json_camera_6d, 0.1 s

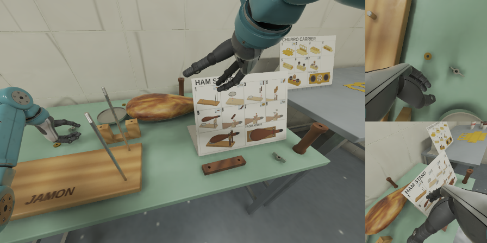R 57 -101 299, -63 26 73, 76 2 65, 96, tips 15 -12 123, 21 106 124, 4 106 125. L -469 37 550, 29 -2 96, 21 -97 -8, 20, tips 15 -29 124, 21 -64 125, 4 -65 125. Base. Head -9 39. Camera 427, 0 -78 -63
{"right": {"position": [0.057, -0.101, 0.299], "rotation": [-0.154, -0.964, 0.215, 0.762, 0.023, 0.647], "gripper": 0.096, "thumb": [0.015, -0.012, 0.123], "index": [0.021, 0.106, 0.124], "middle": [0.004, 0.106, 0.125]}, "left": {"position": [-0.469, 0.037, 0.550], "rotation": [-0.934, -0.223, 0.277, 0.209, -0.975, -0.080], "gripper": 0.020, "thumb": [0.015, -0.029, 0.124], "index": [0.021, -0.064, 0.125], "middle": [0.004, -0.065, 0.125]}, "base": [0.000, 0.000, 0.000], "head": [-0.163, 0.680]}

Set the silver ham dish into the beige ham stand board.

{"right": {"position": [0.057, -0.101, 0.299], "rotation": [-0.154, -0.964, 0.215, 0.762, 0.023, 0.647], "gripper": 0.096, "thumb": [0.015, -0.012, 0.123], "index": [0.021, 0.106, 0.124], "middle": [0.004, 0.106, 0.125]}, "left": {"position": [-0.457, 0.029, 0.560], "rotation": [-0.938, -0.218, 0.271, 0.204, -0.976, -0.079], "gripper": 0.020, "thumb": [0.015, -0.029, 0.125], "index": [0.021, -0.065, 0.126], "middle": [0.004, -0.064, 0.126]}, "base": [0.000, 0.000, 0.000], "head": [-0.163, 0.680]}
